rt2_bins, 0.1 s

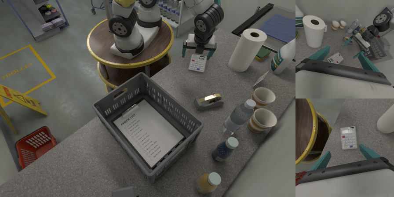R 473 -129 120, -10 36 -93, 96 26 0, 110. L 457 29 266, 45 -70 -56, -67 -67 30, 110. Camera 569 -800 677, -29 49 -82, 89 45 -4

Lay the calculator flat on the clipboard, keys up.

0 130 136 118 131 130 122 1 128 128 128 128 128 128 0
